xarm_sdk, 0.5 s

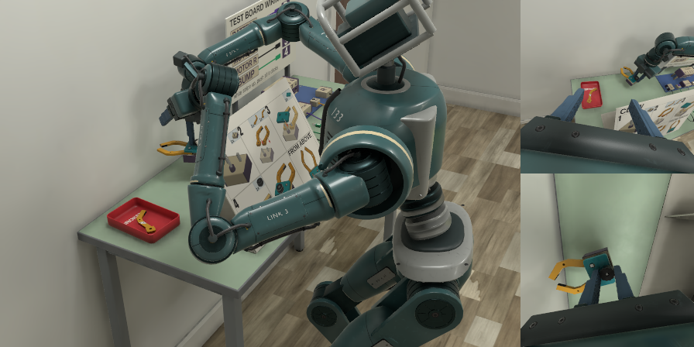R 528 -227 120, 0 0 -100, -100 2 0, 25. L 453 84 352, 57 -53 -62, -68 -73 0, 80. Base. Camera -18 1384 999, 20 -84 -50, -98 -21 -3
right.set_servo_cartesian([528.3, -226.9, 120.3, 179.8, 0.3, -90.9])
right.set_gripper_position(191)
left.set_servo_cartesian([453.3, 83.6, 351.8, 179.7, -51.6, -42.6])
left.set_gripper_position(620)
base.move(0.0, 0.0, 0.0)

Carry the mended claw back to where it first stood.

right.set_servo_cartesian([534.1, -213.6, 108.7, 179.8, 0.3, -93.7])
right.set_gripper_position(0)
left.set_servo_cartesian([453.0, 83.8, 352.1, 179.8, -51.6, -42.6])
base.move(0.0, 0.2, 0.0)
